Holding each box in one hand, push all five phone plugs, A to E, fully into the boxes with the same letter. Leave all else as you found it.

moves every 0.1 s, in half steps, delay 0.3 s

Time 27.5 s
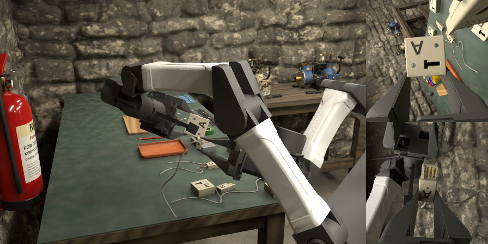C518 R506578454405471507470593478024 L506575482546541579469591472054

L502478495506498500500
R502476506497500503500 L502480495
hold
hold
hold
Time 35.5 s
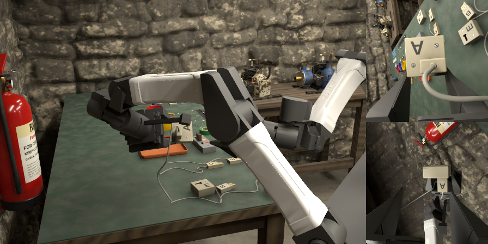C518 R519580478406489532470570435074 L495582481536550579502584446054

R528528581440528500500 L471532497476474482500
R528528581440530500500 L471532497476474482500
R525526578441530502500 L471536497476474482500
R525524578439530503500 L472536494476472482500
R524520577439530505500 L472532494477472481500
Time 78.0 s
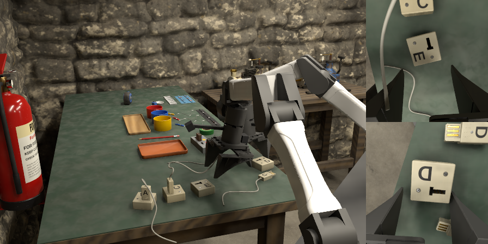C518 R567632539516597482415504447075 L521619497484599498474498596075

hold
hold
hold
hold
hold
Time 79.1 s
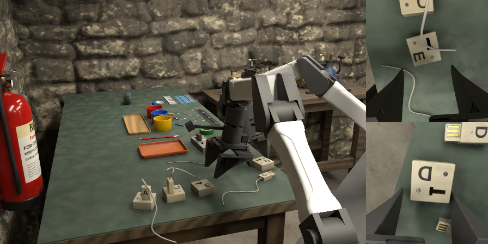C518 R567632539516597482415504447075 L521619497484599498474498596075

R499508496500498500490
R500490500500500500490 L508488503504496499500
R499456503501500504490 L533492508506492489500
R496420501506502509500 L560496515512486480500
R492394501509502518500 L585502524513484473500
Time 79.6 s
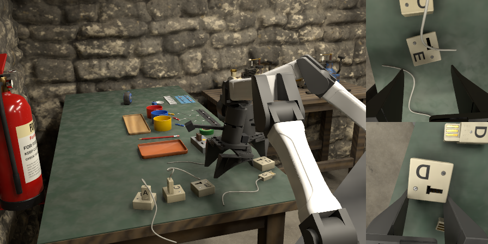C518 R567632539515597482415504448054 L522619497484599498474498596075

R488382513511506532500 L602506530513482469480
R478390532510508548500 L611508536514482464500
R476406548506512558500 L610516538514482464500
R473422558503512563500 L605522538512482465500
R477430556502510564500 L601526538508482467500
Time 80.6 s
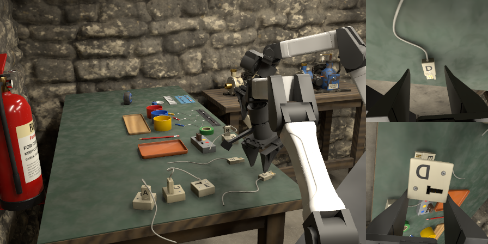C518 R558599554453588492422455457054 L562623509529594516448502585055

hold
L509516505499498498500
L512536504499496498500
L512552502499496498500
L509556496495496498500
L507544497
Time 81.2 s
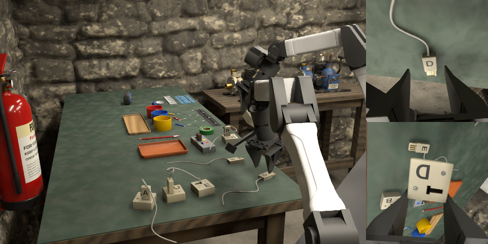C518 R558597555448585494425450457054 L565624510531593517447503585055

L506534500
L506526498
hold
L507520495496498500500
hold
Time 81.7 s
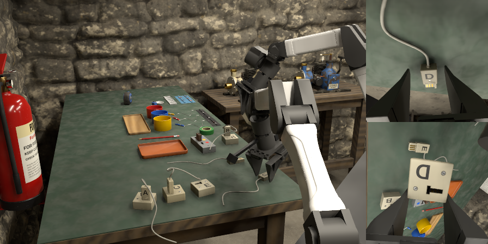C518 R558597555448585494425450457054 L566632512531593518444503583055

hold
L506520493496500500460
L506520493496500500460
L506520493495500498460
L507520491493500498475
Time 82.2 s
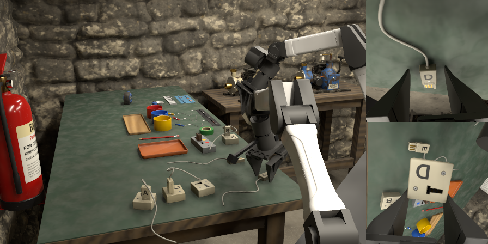C518 R558597555448585494425450457054 L566632512531593518444502583055

hold
hold
R501486497500500506500 L504498494497500497500
R499482498499500509500 L502458499501500497500
R498478501501500513500 L504426500
R498476505502500516500 L504414500500500500500
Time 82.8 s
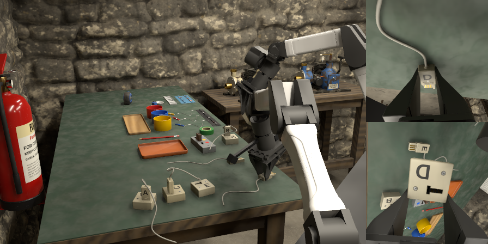C518 R558597555448585494425450457054 L566633512531593519444502583024

R498474507501502519500 L506416504500496496500
R497472508502502521500 L510434509502484484500
R497472508502500521500 L519454510504474473500
R498472507502500521500 L521466509503466464500
R498472507502502521500 L517456515508460460500
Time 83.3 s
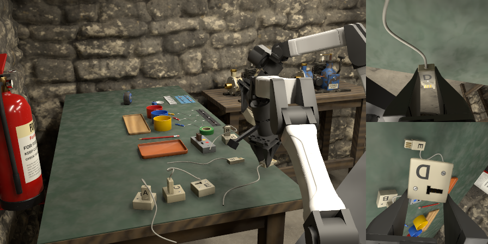C518 R558595556441581494428445457054 L565618512532593519443503582024

R498472507503502523500 L516438524514456458500
R497470508503502523500 L515426528517456457500
R497468508500500522500 L519424531519458456500
R497466510500500522500 L519430531518458452500
R497466510503502523500 L517434528515458451500
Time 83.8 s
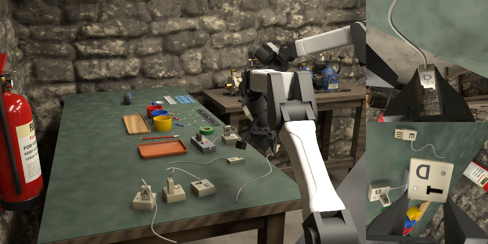C518 R557592558431572495436436457054 L570612515548582531427518566024

R498468507503502523500 L514438525513460452500
R498468505502500521500 L511438523512462450500
R498466507502500521500 L509436522514462449500
R500466506502500521500 L507432523516462448500
R500466506503500523500 L507432519518464448500
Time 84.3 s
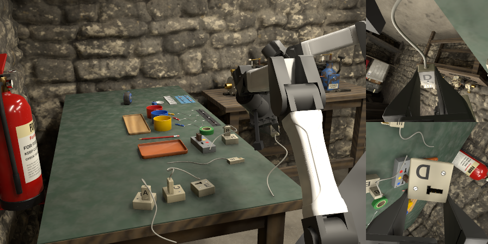C518 R556587560421561497446428457054 L574598522558556559418542540024

R500468506503500523500 L505432517518464448500
R501468508502500521500 L503436514518464448500
R500468506502500521500 L501436514521464444500
R500466506502502521500 L509436512523466444500
R502466506502500521500 L512436508525468443500
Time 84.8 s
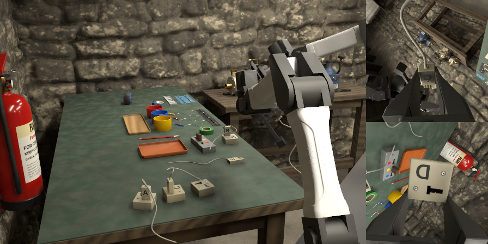C518 R556582562412547498458420456054 L577585529551522583436574520024

R502466506504500520500 L511440506527468442500
R500466504503500518500 L507448508527468442500
R498466501503502518500 L502464510525472443500
R496466500501502519500 L499480513523474444500
R495466498501502519500 L497490519520476447500
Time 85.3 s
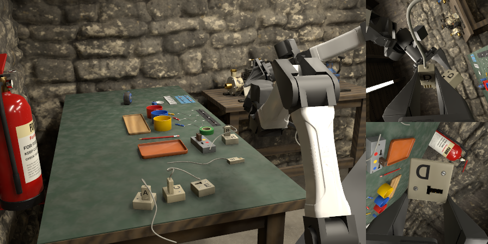C518 R556578564407535499469416456054 L577574532528491596468593518024

R490464497502502516500 L495494526518478452500
R486464493501504514500 L491490542516484466500
R476466488501508514500 L486488562513492480500
R472470483503508512500 L483494571508496493500
R483472483 L484506569
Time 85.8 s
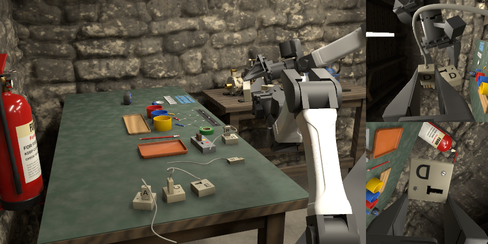C518 R554572565403523501479412457054 L577565536492467594508594534024

R496474489502502506500 L482514552
L484516530
hold
hold
hold
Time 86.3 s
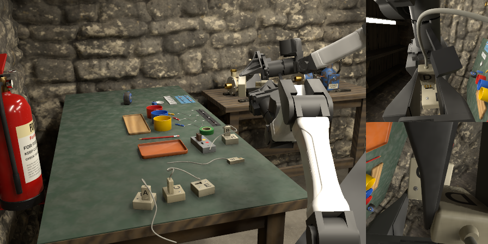C518 R549568563402517506482411457054 L574564551485462591514591540024

hold
hold
hold
hold
hold
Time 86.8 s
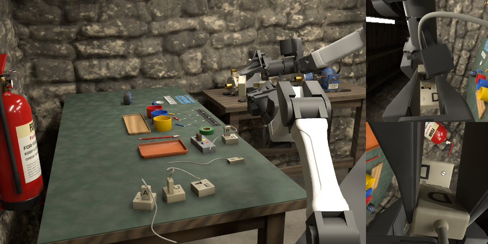C518 R549568563402517506482411457054 L573565552485462591514591540024

hold
hold
hold
hold
hold
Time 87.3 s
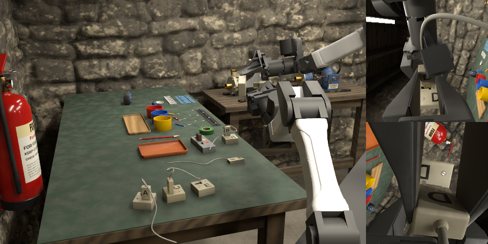C518 R549568563402517506482411457054 L573565552485462591514591540024

hold
hold
hold
L484504515499498498500
L475500523501496497500
L473498524
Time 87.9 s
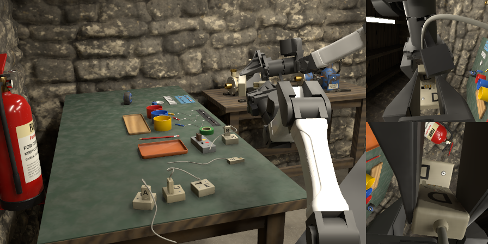C518 R549568563402517506482411457054 L573565552485462591514591540024

L477500518501498497500
L484502513501498497500
hold
L494506507
hold
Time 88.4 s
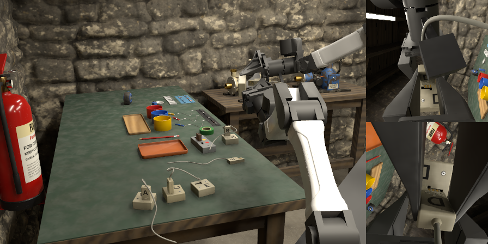C518 R549568563402517506482411457054 L569563555483461590514590541024

hold
hold
R502490495 L493508505
R502494495503500501500 L491506504499500496500
R502496495502500499500 L486506503
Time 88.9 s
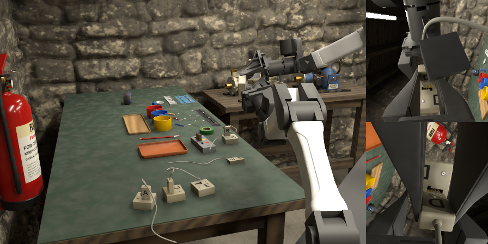C518 R549568563402517506482411457054 L568563555482460590514590542024

R502496495 L484506504500498496500
R502494495502500499500 L486506503
hold
hold
hold
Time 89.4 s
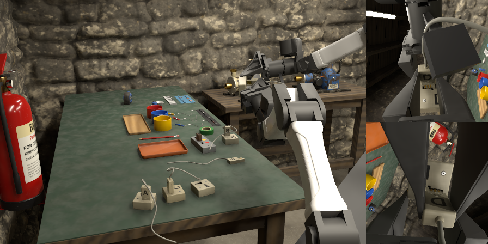C518 R550569563402518506481411457054 L567563556482461590515590542024

L486504503
L484504502501496497500
L484504502500494496500
R502488493505498502500 L484504502
hold
hold
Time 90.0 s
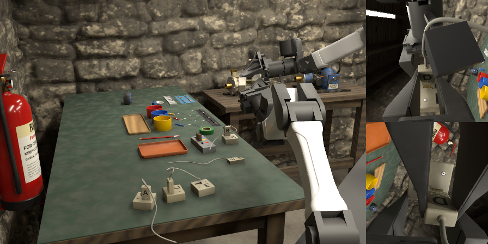C518 R550569563402519506480412458054 L567563556481461590515589542024

L484504504
hold
R502490493501498502500 L471504503500492496500
R504494490498496501500 L447504502498486494500
R510496483496492501500 L389514501496470491500
R517494472492486501500 L309528496492446484500
R525492460489480500500 L232544481489422477500
R535492452487476499500 L160564462485398472500
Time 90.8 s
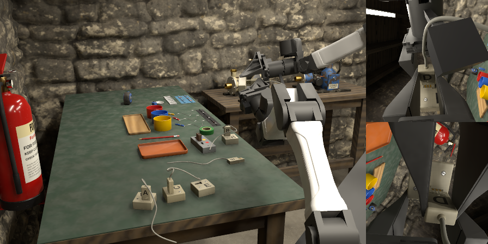C518 R550569563402519506480412457054 L565563556480461590515589542024

R538490450485474500500 L130572451484388470500
R538490450485474500500 L134570449482388471500
L139570447
hold
R532492457488478498500 L194558462486408475500
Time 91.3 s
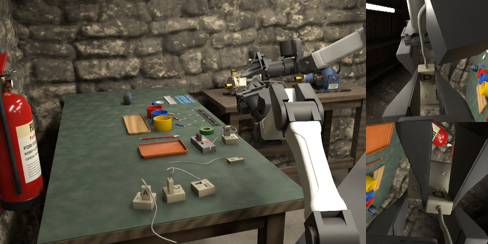C518 R551569562402518505481411458054 L560564556475463589515590542024

R519494467491484499500 L289536489491438482500
R510494477496490500500 L372520503496466491500
R502496484498496501500 L446506504500486496500
R497498486500496500500 L497498499502500499500
R494498491500498500500 L535494497504508500500
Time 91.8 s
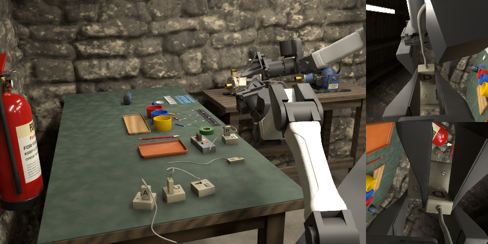C518 R550569563402518506481411458054 L561563556477462590515589542024

R494498496500500500500 L551492497504512500500
L548492496504512500500
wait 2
R507498484496492500500 L416512499496474491500
R521496472491486499500 L294532496490438480500
R534494461487478499500 L182556469485400472500
R543490444482470498500 L095576439479372463500
R544490444482468498500 L081578429481366462500
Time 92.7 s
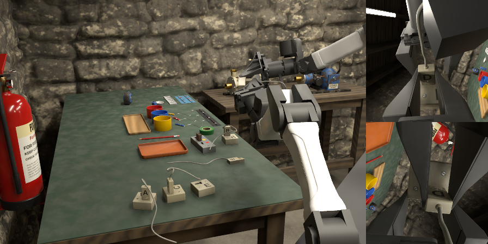C518 R550569563402518507481412457054 L562563556481461590515589542024

R544490444 L084576428481368462500
L088576426
R543490444482470498500 L107574432482376464500
R500500500500500500500 L500500500500500500500
hold
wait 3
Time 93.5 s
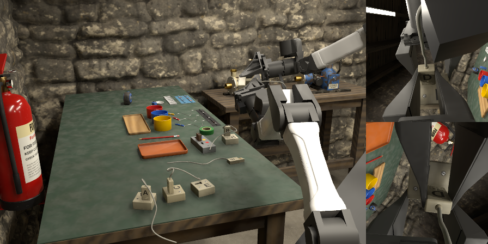C518 R550569563402518507480412458054 L559563556479461590514589542024

R508498499 L479504506
hold
hold
hold
R506498500
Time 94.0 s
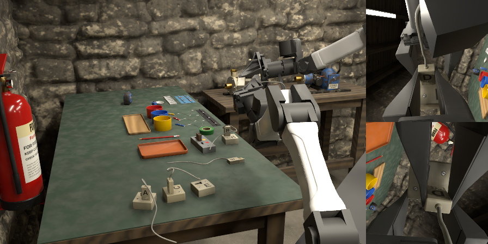C518 R549569563402518508480412458054 L562563556482460590515589542024

hold
hold
hold
hold
R506496500 L476500505499490496512
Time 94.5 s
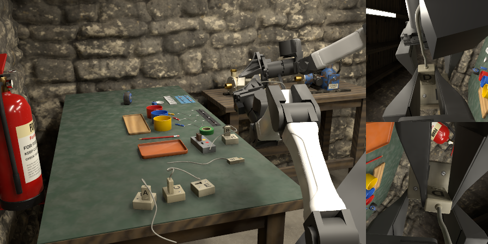C518 R549569563402518508480412458054 L562563556482460590515589542024

L475498503
L475496503
R504494500 L482498503
L488502492
R504498499499500498500 L491506478
R505514496494502490500 L493512462
